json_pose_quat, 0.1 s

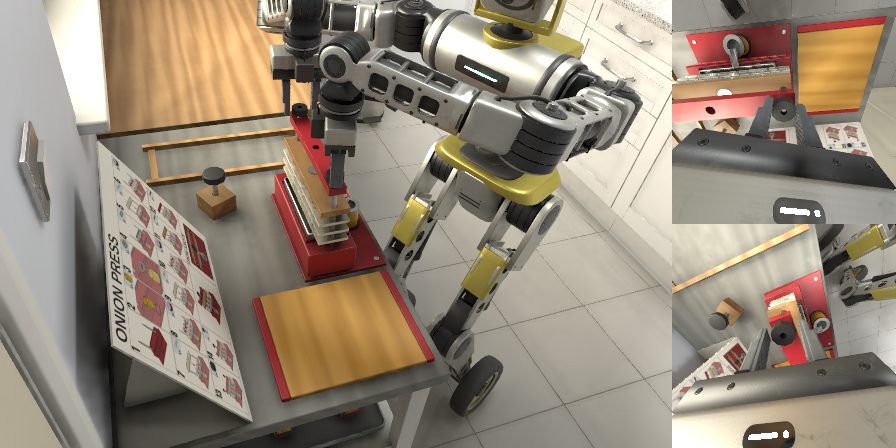R 364 -225 235, 0 0 -100, -85 53 0, 41. L 452 -28 234, 0 0 -100, 67 74 0, 31. Base. Camera 990 494 801, -54 -51 -67, -73 68 6
{"right": {"position": [0.364, -0.225, 0.235], "rotation": [0.001, -0.484, 0.875, -0.002], "gripper": 0.041}, "left": {"position": [0.452, -0.028, 0.234], "rotation": [0.001, -0.361, -0.933, -0.002], "gripper": 0.031}, "base": [0.000, 0.000, 0.000]}

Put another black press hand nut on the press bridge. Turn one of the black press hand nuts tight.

{"right": {"rotation": [0.001, -0.347, 0.938, -0.002], "gripper": 0.025}, "left": {"position": [0.452, -0.028, 0.233], "rotation": [0.001, -0.211, -0.978, -0.001], "gripper": 0.042}}
